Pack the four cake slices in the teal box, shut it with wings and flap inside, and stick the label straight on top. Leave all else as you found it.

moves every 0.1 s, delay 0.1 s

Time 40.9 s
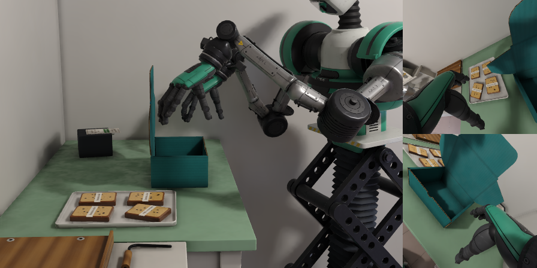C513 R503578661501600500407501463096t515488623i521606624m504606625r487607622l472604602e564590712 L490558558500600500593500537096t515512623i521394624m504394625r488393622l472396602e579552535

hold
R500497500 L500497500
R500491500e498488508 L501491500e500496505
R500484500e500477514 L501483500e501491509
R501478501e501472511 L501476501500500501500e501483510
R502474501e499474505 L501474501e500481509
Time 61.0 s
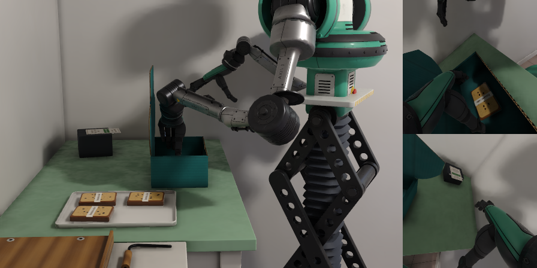C513 R510570691500600500408500539096t515464606i521630607m504630609r487631605l469625583e605565687 L482593618499600501505501400096t515517621i521390621m504389623r487388619l472388597e541555537

L511468460499485502500e533489473
L515486447499481503500e553487472
L516499441499479503500e566485479
L515506438498479502500e570483489
L512508437497480502500e564481497
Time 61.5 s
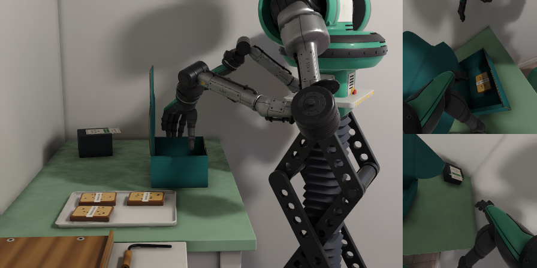C513 R510570691500600500408500539096t515464606i521630607m504630609r487631605l469625583e605565687 L489582594494600500535502406096t515517621i521390621m504389623r487388619l472391599e561549525

L507508437498483501500e552482502
L501508437499485499500
L488506440501488497500
L473504445503489496500
L456503460503486496500
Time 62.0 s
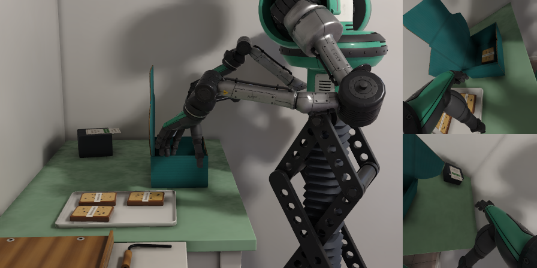C513 R510570691500600500408500539096t515464606i521630607m504630609r487631605l469625583e605565687 L486585558497600500562502421096t515517621i521390621m504389623r487388619l472391599e582542523

L444504475503481496500
L441506488501476497500
L443508496500473498500
L448510501501472499500
L454512503501471500500
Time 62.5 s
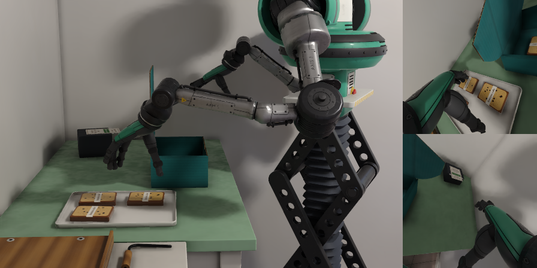C513 R510570691500600500408500539096t515464606i521630607m504630609r487631605l469625583e605565687 L456589551502600504589500455096t515517621i521390621m504389623r487388619l472391599e558549524

L461514505502471500500
L465515508503472501500
L468514515504473501500
L471514520504476501500
L481519517502485502500
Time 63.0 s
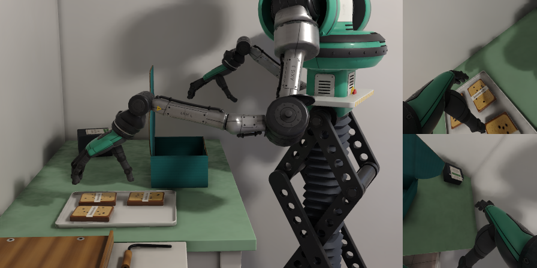C513 R510570691500600500408500539096t515464606i521630607m504630609r487631605l469625583e605565687 L438595556500599511600500501096t515517621i521390621m504389623r487388619l472391599e547556535

L492522510500494502500
L499516504
hold
hold
hold
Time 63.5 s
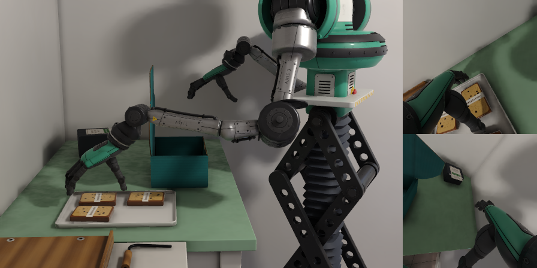C513 R510570691500600500408500539096t515464606i521630607m504630609r487631605l469625583e605565687 L434602559497599512599502510096t515517621i521390621m504389623r487388619l472391599e544559543

L499508500t500496502i500502502m500503502r500504502l500503502
L499515499500499500500t500494503i500504503m500505503r500506503l500505504
L500514500t500493503i500506503m500505502r500506502
L500508500t500494502i500507503m500506501r500505501l500504502
Lm500505500r500505500l500504502
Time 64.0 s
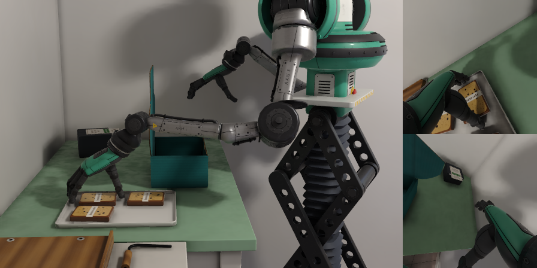C513 R510570691500600500408500539096t515464606i521630607m504630609r487631605l469625583e605565687 L434608559497599512599502511096t515510624i521395625m504395625r487395622l472396603e544560544

Lt500495501i500503501m500505500r500505500l500502501
Lt500495500i500506500m500505500r500505500l500499500
Lt499495500i500505500m500505500r500505500
Lt499496500i500504500m500505500r500505500l501500500
Lt500501500i500498500m500505500r500505500l500502501
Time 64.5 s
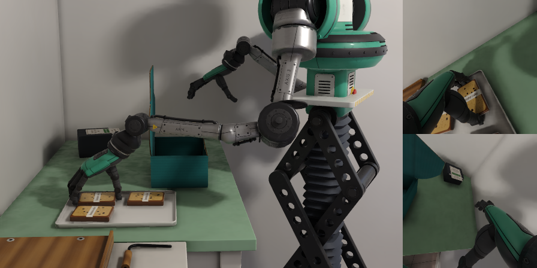C513 R510570691500600500408500539096t515464606i521630607m504630609r487631605l469625583e605565687 L434608559497599512599502511088t515505624i521402625m504402625r487402621l472397603e544560544

Lt500497500i500501500m500501500r500501500l500505502
Lt500491501i500504500r500501500l500508504
Lt500485502i500507501m500501500r500501500
Lt499486502i500506501m500503500
Lt499486501i500507501m500505500l500503501
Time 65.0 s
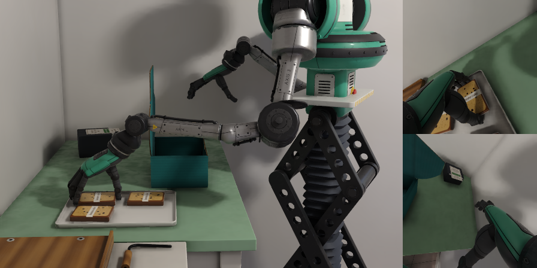C513 R510570691500600500408500539096t515464606i521630607m504630609r487631605l469625583e605565687 L434608559497599512599502511086t516503624i521402625m504402625r487402621l472405607e544560544

Lt499487501i500508501r500503501
L500497500
L501484497500503499500
L504470492499507499500
L511468485498515499500
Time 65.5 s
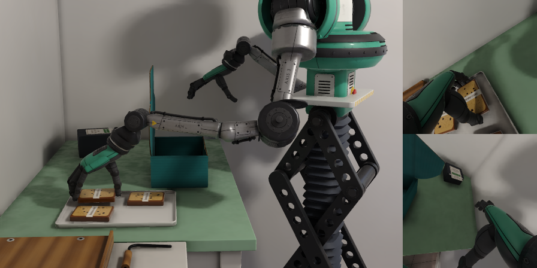C513 R510570692500600500408500539096t515464606i521630607m504630609r487631605l469625583e605565687 L434603558498599512600501508086t515503624i521403625m504403625r487403622l472407608e544559543

L518472479497523498500e507482467
L527475483497528499500e514482468
L537478491498528500500
L549482498499525501500
L557484502499522502500
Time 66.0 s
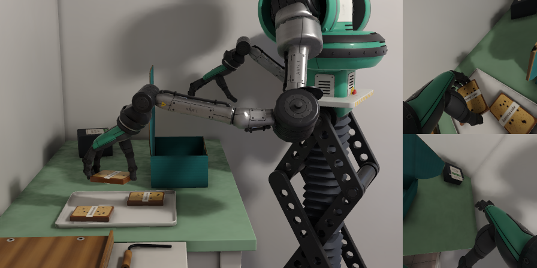C513 R510570691500600500408500539096t515464606i521630607m504630609r487631605l469625583e605565687 L449590551502600506593500464086t515503624i521403625m504403625r487403622l472407608e551551527

L561487505500520501500r501502500
L561489509501519500500
L557491518501520499500
L550492529501522498500
L535492544502523498500
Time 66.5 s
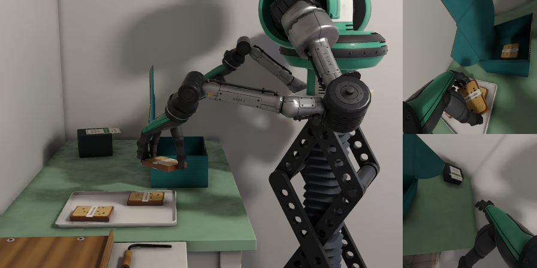C513 R510570691500600500408500539096t515464606i521630607m504630609r487631605l469625583e605565687 L483583559502600505570502429086t515503624i521403625m504403625r488403622l472407608e578543523

L520494556502523497500
L507495561502522497500
L500495563502522497500
L497496563501522498500
L495497563501521498500e438510509
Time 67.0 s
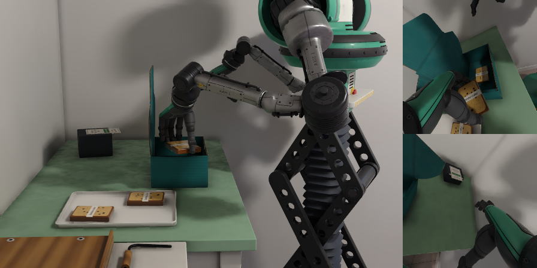C513 R510570691500600500408500539096t515464606i521630607m504630609r487631605l469625583e605565687 L488581588508600505539501408086t515503624i521403625m504403625r488403622l472407608e565544520

L494498562502520498500e440512520
L494500558502519499500e445511526
L495503545501515500500e460509525
L497505531501510500500
L499504516
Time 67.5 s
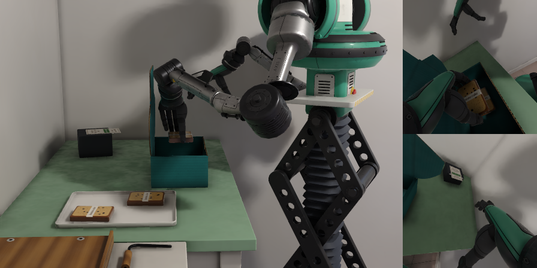C513 R510570692500600500408500539096t515464606i521630607m504630609r487631605l469625583e605565687 L485581616512599501507501400086t515503624i521403625m504403625r488403622l472407608e535549530

L500501505501501500500
hold
hold
L501512501
L501525502
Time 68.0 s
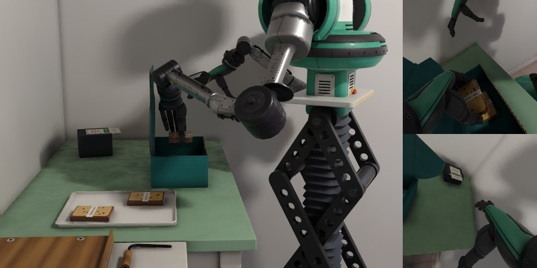C513 R510570691500600500408500539096t515464606i521630607m504630609r487631605l469625583e605565687 L485583619512599502505502400086t515503624i521403625m504403625r488403622l472407608e532550533

L502535501
L502538500
L501533500
L500525500
L500517500
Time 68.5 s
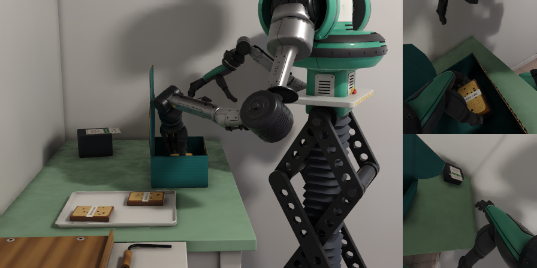C513 R510570691500600500408500539096t515464606i521630607m504630609r487631605l469625583e605565687 L486601619513599502505502400086t515503624i521403625m504403625r488403622l472407608e536553535

L501512500
L500506500
L500502500
hold
hold
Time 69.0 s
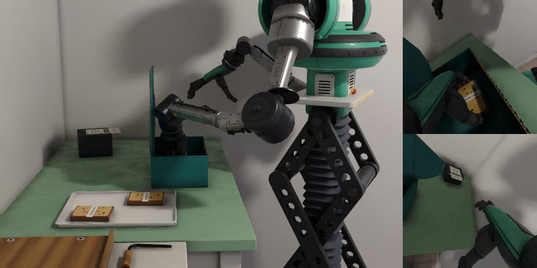C513 R510570691500600500408500539096t515464606i521630607m504630609r487631605l469625583e605565687 L486605619512599502505502400086t515504624i521403625m504403625r488402621l472407608e537554536

Lt500493501i500504500m500502500r500501500
Lt501500500i500501500m500501500r500501500
Lt500501500i500499500m500499500r500499500l500499500
Lt500501500i500498500m500498500r500498500
Lt500501500i500497500m500497500r500497500l500498499
Lt500502500i500497500m500497500r500497500l500497499
Lt500507499i500493499m500492500r500493500l500492496
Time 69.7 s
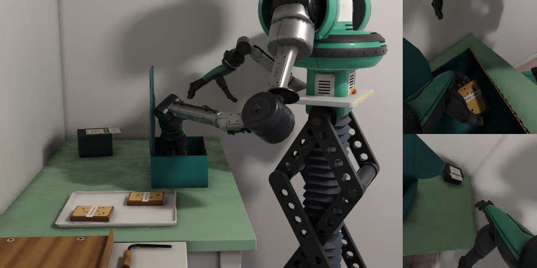C513 R510570691500600500408500539096t515464606i521630607m504630609r487631605l469625583e605565687 L486605619512599502505502400091t515506624i521400625m504400625r488400621l472407608e537554535

Lt500512496i500489496m500488497r500487497l499483490
Li500491496l500485491
Lr500494497
Ll499494496
Ll499498498
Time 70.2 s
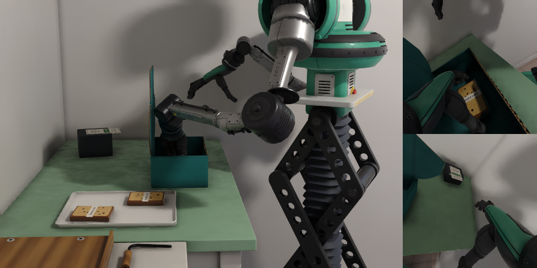C513 R510570691500600500408500539096t515464606i521630607m504630609r487631605l469625583e605565687 L486605619512599502505502400096t515518620i521388621m504388622r488387618l472390598e537554535

L500491500
L500477500
L500461498500499500500
L500449494500496500500l500500501e497492490
L502454484501490500500e510492484
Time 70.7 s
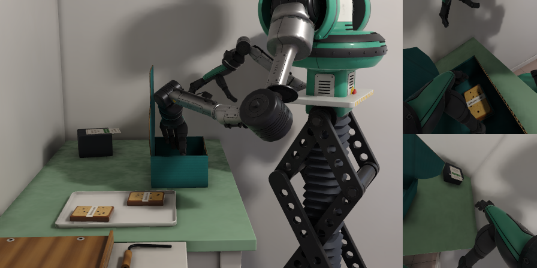C513 R510570691500600500408500539096t515464606i521630607m504630609r487631605l469625583e605565687 L486590618512599503508502400096t515519620i521388621m504388622r488387618l471389597e536551532

L505470471502481499500e530491476
L507487462502475498500e547491476
L508498459502473499500
L508503458502472499500
L507506458501472500500
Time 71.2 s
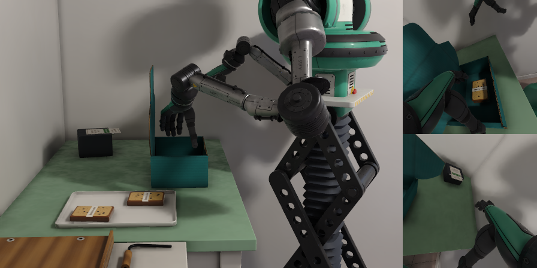C513 R510570691500600500408500539096t515464606i521630607m504630609r487631605l469625583e605565687 L489582599510599513549506413096t515519620i521388621m504388622r488387618l472390598e561546522

L505508459501473500500
L504510459501473500500
L503510458500472501500
L501511458499472501500
L496512458499473501500e533501527
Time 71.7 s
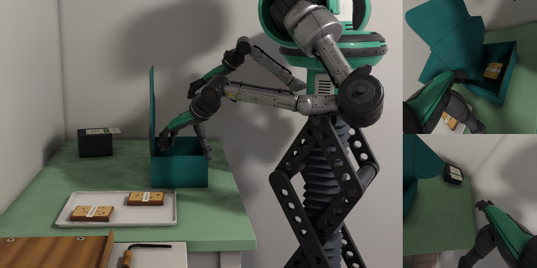C513 R510570691500600500408500539096t515464606i521630607m504630609r487631605l469625583e605565687 L491586578500598518586509449096t515519620i521388621m504388622r488387618l472390598e590542529

L489514459497473500500e519508526
L476515465495474499500e494511508
L459514473492478498500e467520498
L449515483490482497500e451531506
L448517494490484496500e446533517
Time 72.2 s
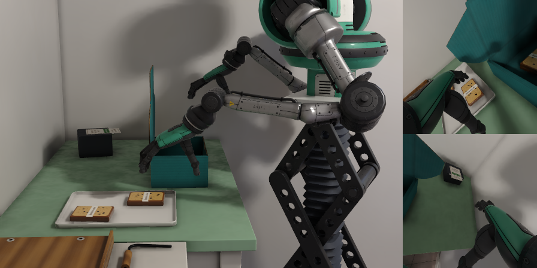C513 R510570691500600500408500539096t515464606i521630607m504630609r487631605l469625583e605565687 L477593561496600509599505486096t515519620i521388621m504388622r488387618l472390598e588547534

L460520501493487497500e457525519
L479522503496493499500
L494519502
L500510501499499501500
hold
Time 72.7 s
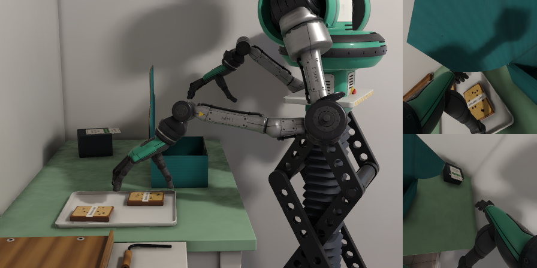C513 R510570691500600500408500539096t515464606i521630607m504630609r487631605l469625583e605565687 L464603561499600500600501502096t515519620i521388621m504388622r488387618l472390598e571558541

hold
L499500500
hold
L500501500t500496502i500503502m500503502r500502502l500506504
L500509500t500494503i500506503m500505503r500504503l500508505
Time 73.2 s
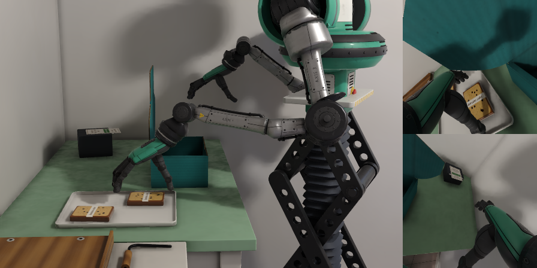C513 R510570691500600500408500539096t515464606i521630607m504630609r487631605l469625583e605565687 L463603561499600500600501502096t515519620i521388621m504388622r488387618l472390598e571558541

L500516500t500494503i500507503m500505503r500505503
L500514500t500494502i500506502m500506501r500507502
L500508501t500495502m500506501r500507501
hold
L500501500i500504501m500506500r500505500l500496498
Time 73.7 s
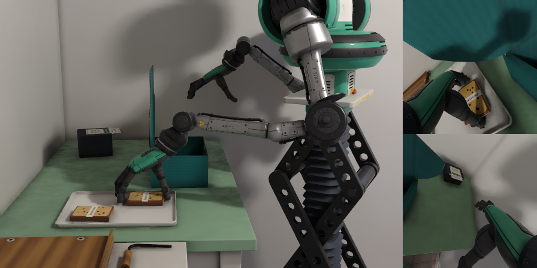C513 R510570691500600500408500539096t515464606i521630607m504630609r487631605l469625583e605565687 L463608561499600500600501502096t515510624i521396624m504396625r488396622l472398603e571559542

Lt500496501i500508501r500505500
Lt500493501m500505500r500505500
Li500506500m500506500r500505500
Lt499500500i499500500r500505500
L501500500m500506500r500501500
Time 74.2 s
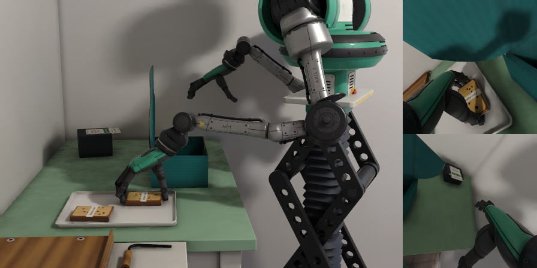C513 R510570691500600500408500539096t515464606i521630607m504630609r487631605l469625583e605565687 L463609561499600500600501502088t516506624i521403625m504402625r488403622l471394601e571559543

Lm500506500r500499500
Li501501500m500501500r500501500l500501500
Lt500493502i501504501m500501501r500501500l500502501
Lt501488502i500506501m500502501l501500500
Lt501485503i500506501m500503501r500502500l500498499
L500498500t500487502m500504500l500499499
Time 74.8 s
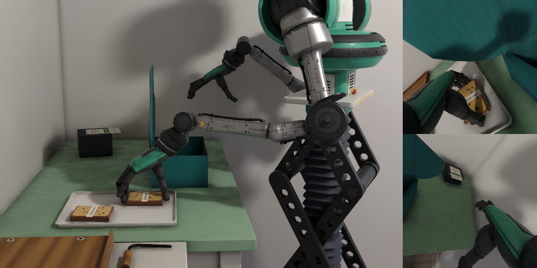C513 R510570691500600500408500539096t515464606i521630607m504630609r487631605l469625583e605565687 L464608561499600500600501502088t515507625i521404626m504404625r488404621l472395602e571559543

L503486500500498500500i500506501r500503500l500502501
L510473501500495499500
L525471505499487497500i500507501l500502501e515494496
L538472509496480496500t499489502l500502501e517490490
L539471516493478493500e502495490
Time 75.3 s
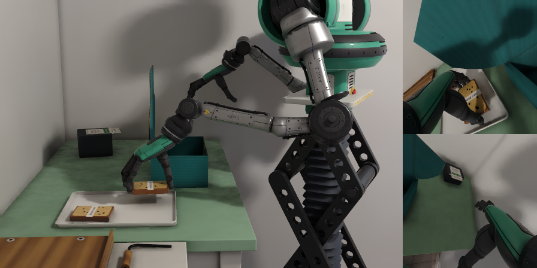C513 R510570691500600500408500539096t515464606i521630607m504630609r487631605l469625583e605565687 L469600561501600500599500512086t516506625i521404626m504404625r488405621l473399604e575558542

L533470523491479490500l499502501e483507504
L524469534492484489500e470516519
L517470544494490491500i500506501l499502501e462519527
L509476552497500496500e464515526
L503484557500508500500t499488502l500502501e471511523
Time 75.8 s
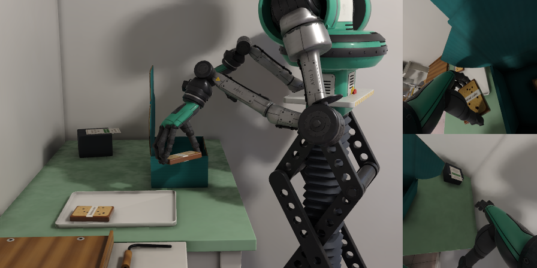C513 R510570691500600500408500539096t515464606i521630607m504630609r487631605l469625583e605565687 L486584576516598489589490544087t515506625i521404626m504404625r488405621l472405607e568561547

L499490558503513504500e479507519
L496496558506517506500
L494501556508518507500
L494504552508518507500
L495507540507515506500
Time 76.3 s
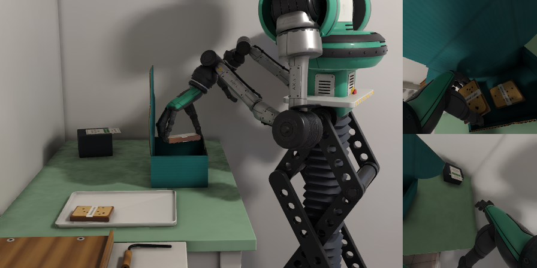C513 R510570691500600500408500539096t515464606i521630607m504630609r487631605l469625583e605565687 L485580607506600492598496521087t515506625i521404626m504404625r488405621l472407608e557565556

L496508526506510504500
L498505513504505502500
hold
hold
hold
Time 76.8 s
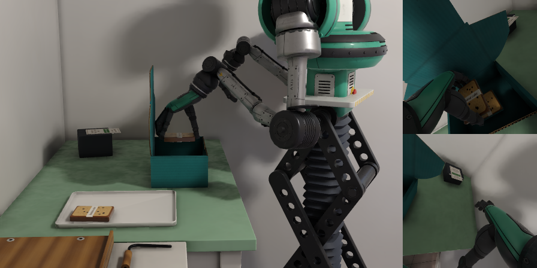C513 R510570691500600500408500539096t515464606i521630607m504630609r487631605l469625583e605565687 L483583620499600500600501505087t515506625i521404626m504404625r488405621l472407608e557565558

L500516499
L500532499
L500537499e507497490
L501534500
L501526500
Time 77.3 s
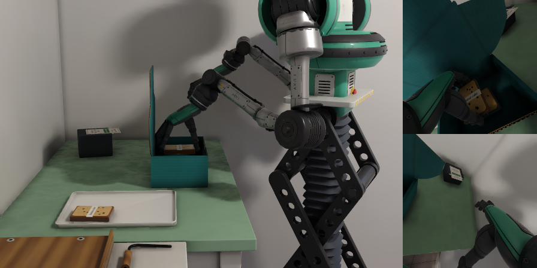C513 R510570691500600500408500539096t515464606i521630607m504630609r487631605l469625583e605565687 L483593619499600500600501505087t515506625i521404626m504404625r488405621l472407608e559565555

L500518500
L500509500
hold
hold
hold
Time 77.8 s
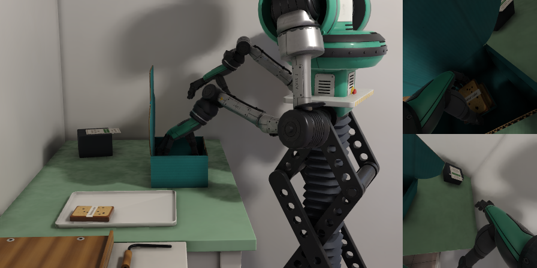C513 R510570691500600500408500539096t515464606i521630607m504630609r487631605l469625583e605565687 L483602619499600500600501505087t515506625i521404626m504404625r488405621l472407608e561564554

Lt500494501i500503500m500502500r500502500
Lt499500500i500501500m500501500r500500501
Lt500501500i500499500m500499500r500499500l500499500
Lt500501500i500498500m500498500r500498500l500498499
Lt500501500i500497500m500497500r500497500l500497499
Lt500501499i500497500m500497500r500497500l500496498
Lt500506497i500492498m500490499r500491499l499490495
Li500493498r500491499l500492496
Lt500504499r500493499
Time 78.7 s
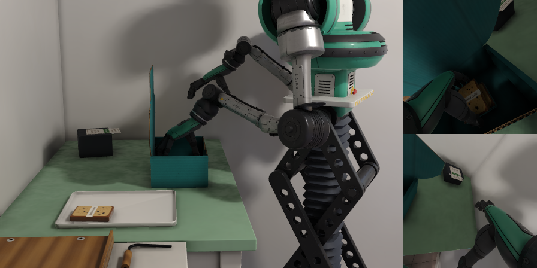C513 R510570691500600500408500539096t515464606i521630607m504630609r487631605l469625583e605565687 L483602619499600500600501505096t515510623i521399625m504399625r488399621l473405607e561564553

Lm500498500r500497500l500495497
L500491500t500499501i500499500l499495497
L500475500
L503461496499498501500
L508453490496496501500
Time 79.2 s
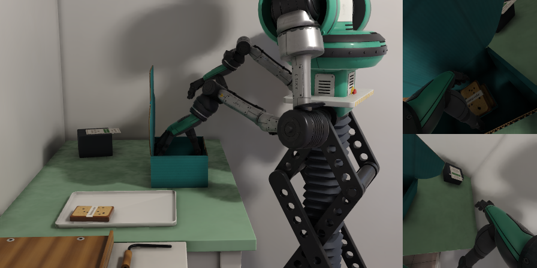C513 R510570691500600500408500539096t515464606i521630607m504630609r487631605l469625583e605565687 L483595619499600500600501505096t515514623i521393624m504392624r487392621l473397603e560564554

L518461479492491502500e501500500
L530482465487485503500e511497489
L535500455484483502500e530493487
L532510450483484501500e538490487
L524515447485486501500e535486482
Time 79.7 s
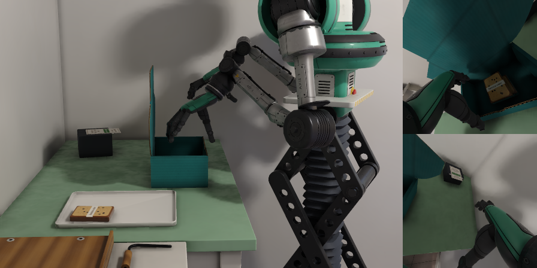C513 R510570692500600500408500539096t515464606i521630607m504630609r487631605l469625583e605565687 L494583604496598483597508524096t515513623i521393624m504392624r487392621l473397603e566563551

L512518445488490501500e535483480
L496519444492495501500
L481519446497501502500
L468517451502506503500
L459515456506509503500
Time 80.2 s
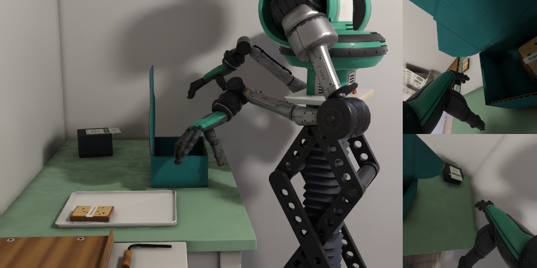C513 R510570692500600500408500539096t515464606i521630607m504630609r487631605l469625583e605565687 L495593572496594466593516534096t515513623i521393624m504392624r487392621l473397603e581551535

L454513460508511502500
L451510463509512502500e481482469
L448508465510513501500e473481469
L446506466511514500500e467481471
L445503467511513499500e461478472
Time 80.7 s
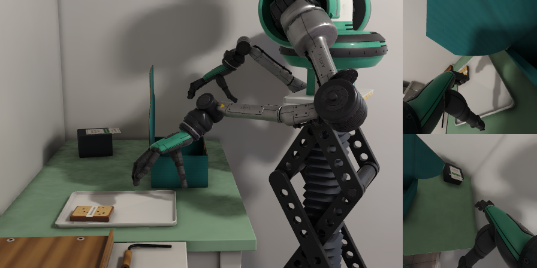C513 R510570691500600500408500539096t515464606i521630607m504630609r487631605l469625583e605565687 L471599554490598481598513517096t515513623i521393624m504392624r487392621l473397603e572544522

L445499468510512498500e453474474
L444495469508510496500e447469478
L445493471506507494500e442467484
L457498476504503495500e452474493
L475510485501500497500
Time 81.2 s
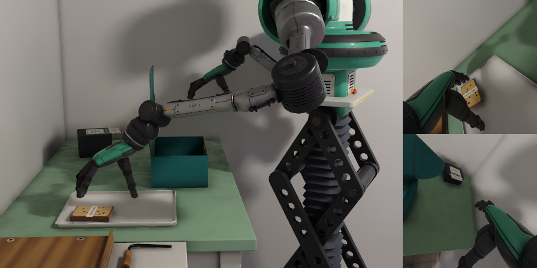C513 R510570691500600500408500539096t515464606i521630607m504630609r487631605l469625583e605565687 L442598539496600499600504498096t515513623i521393624m504392624r487392621l473397603e545529509

L490514494
L498508498
L501502499
L501500500500500500500
L500500500
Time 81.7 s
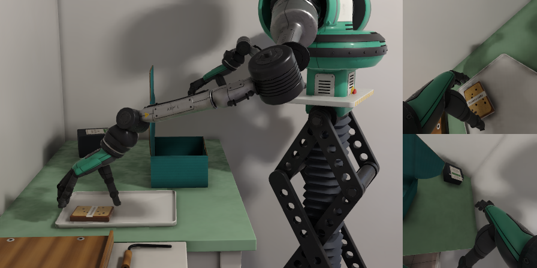C513 R510570691500600500408500539096t515464606i521630607m504630609r487631605l469625583e605565687 L436602535499600500600501498096t515513623i521393624m504392624r487392621l473397603e537527510

hold
hold
L500508502m500501500r500501500
L500516503
L500514502
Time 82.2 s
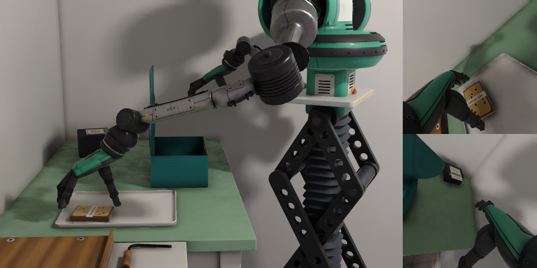C513 R510570691500600500408500539096t515464606i521630607m504630609r487631605l469625583e605565687 L435605535499600500600501498096t515513623i521393624m504393624r488392621l473397603e537529511

L500508501
hold
hold
hold
Lt500495502i500504502m500504501r500507501l500505503
hold
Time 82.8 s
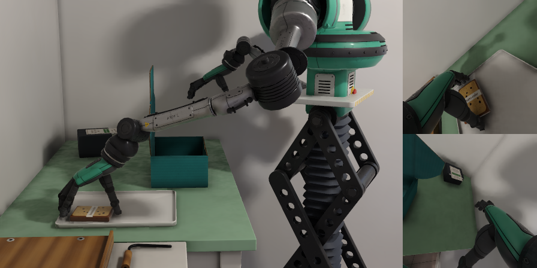C513 R510570691500600500408500539096t515464606i521630607m504630609r487631605l469625583e605565687 L435608536499600500600501498096t515513623i521393624m504393624r488393621l473397603e536530512

Li500504501r500506500l500505502
Lt500495500i500504500m500505500r500505500l500504502
Lt500495500m500505500r500505500l500505502
Lt500499500i500495499m500505500r500505500l500505502
Lm500505500r500505500
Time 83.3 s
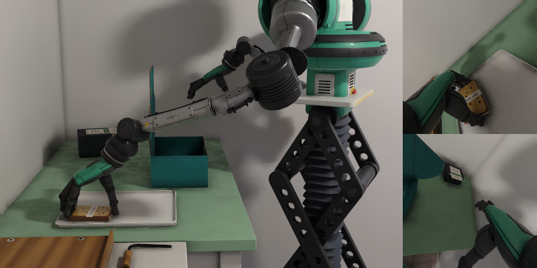C513 R510570691500600500408500539096t515464606i521630607m504630609r487631605l469625583e605565687 L435608536499600500600501498091t515507624i521402627m504401625r488404622l473407608e536530512

Lt500500501m500505500r499500500l500506501
Lm500505500r500499500
Lm500501500l499504500
Lt500493501i500499500r500501500l499491497
Lt500488502i500502501m500502500
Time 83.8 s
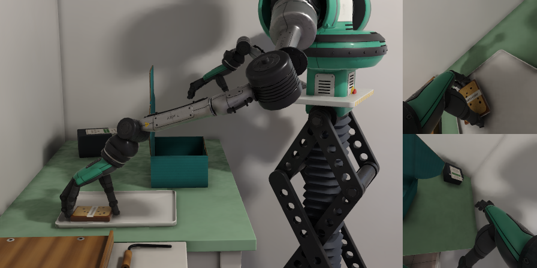C513 R510570691500600500408500539096t515464606i521630607m504630609r487631605l469625583e605565687 L435608536499600500600501498092t515509624i521398626m504405625r487404621l472415609e536530512

Lt500486502i500504501m500504500r500502500
Lt499489502m500506500r501503500
hold
Lr500504501
Lm501506500
hold
Lr500502500
